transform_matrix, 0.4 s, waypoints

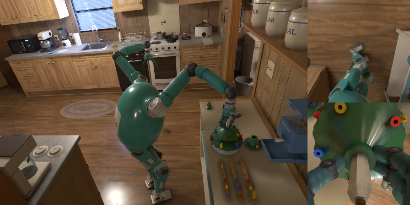R 428 -449 181, 0 1 -100, -98 -19 0, 33, tips 0 -25 145, 12 25 146, -12 25 146. L 238 524 270, 0 0 -100, 89 -46 0, 126, tips 0 75 145, 12 -74 147, -12 -74 147. Base. Camera -233 -1244 1000, 22 82 -53, 94 -32 -12
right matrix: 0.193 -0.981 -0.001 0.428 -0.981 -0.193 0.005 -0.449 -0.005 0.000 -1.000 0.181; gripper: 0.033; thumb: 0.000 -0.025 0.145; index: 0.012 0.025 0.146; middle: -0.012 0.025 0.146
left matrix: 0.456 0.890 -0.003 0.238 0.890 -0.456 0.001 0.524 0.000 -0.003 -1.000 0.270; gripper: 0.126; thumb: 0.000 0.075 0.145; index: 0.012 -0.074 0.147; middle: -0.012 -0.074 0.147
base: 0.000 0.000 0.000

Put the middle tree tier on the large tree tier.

right matrix: 0.184 -0.983 0.000 0.428 -0.983 -0.184 0.003 -0.448 -0.003 0.000 -1.000 0.179; gripper: 0.018; thumb: 0.000 -0.007 0.139; index: 0.012 0.011 0.142; middle: -0.012 0.011 0.142
left matrix: 0.458 0.889 -0.002 0.237 0.889 -0.458 -0.006 0.525 -0.006 0.001 -1.000 0.270
